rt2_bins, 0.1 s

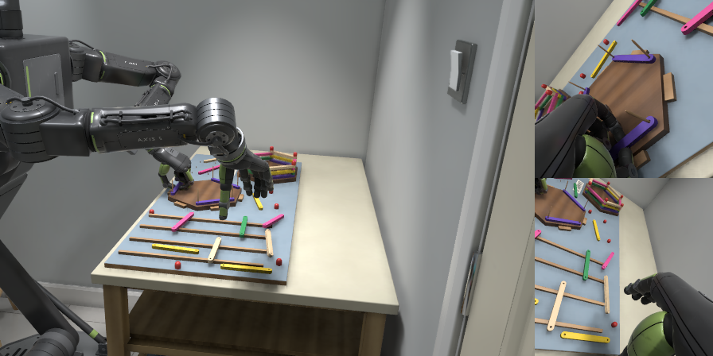R 618 -231 177, 2 7 -100, 33 94 7, 96, tips 15 -12 123, 21 106 124, 4 106 125, -13 107 122, -28 104 102. L 375 183 21, 3 15 -99, -100 2 -3, 1, tips 18 -34 106, 19 -56 107, 7 -44 65, -10 -42 57, -22 -41 52. Base. Camera 760 -1135 557, -9 94 -34, 99 11 5

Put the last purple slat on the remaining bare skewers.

0 128 128 128 128 128 128 0 128 128 128 128 128 128 128 128 128 128 128 128 128 128 128 127 128 127 127 130 128 254 128 128 128 128 128 128 128 128 128 128 128 128 128 128 128 128 128 128
